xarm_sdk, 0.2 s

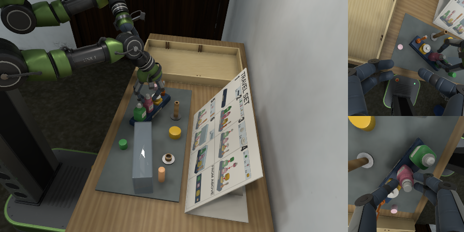R 494 121 101, -7 -3 -100, -93 -37 8, 29, tips 0 -24 146, 12 22 147, -12 22 147. L 421 285 204, 41 -11 -91, 21 -95 22, 42, tips 0 30 129, 12 -29 130, -12 -29 130. Base. Camera 653 -553 713, -5 69 -72, 99 13 5
right.set_servo_cartesian([494.2, 120.7, 100.6, 175.7, -0.2, -68.3])
right.set_gripper_position(196)
right.move_thumb(0.0, -23.9, 145.6)
right.move_index(11.5, 22.4, 146.6)
right.move_middle(-11.5, 22.2, 146.8)
left.set_servo_cartesian([420.8, 285.1, 204.3, 166.6, -21.4, 17.5])
left.set_gripper_position(280)
left.move_thumb(0.0, 29.9, 129.0)
left.move_index(11.5, -28.7, 130.1)
left.move_middle(-11.5, -28.8, 130.4)
base.move(0.0, 0.0, 0.0)

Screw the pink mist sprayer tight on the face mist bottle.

right.set_servo_cartesian([497.4, 120.8, 99.8, 176.5, 0.1, -59.8])
right.move_thumb(0.0, -23.2, 145.5)
right.move_index(11.5, 22.5, 146.5)
right.move_middle(-11.5, 22.3, 146.7)
left.set_servo_cartesian([420.7, 285.2, 204.3, 166.6, -21.4, 17.5])
left.set_gripper_position(279)
left.move_thumb(0.0, 30.0, 128.9)
left.move_index(11.5, -28.8, 130.0)
left.move_middle(-11.5, -28.9, 130.3)
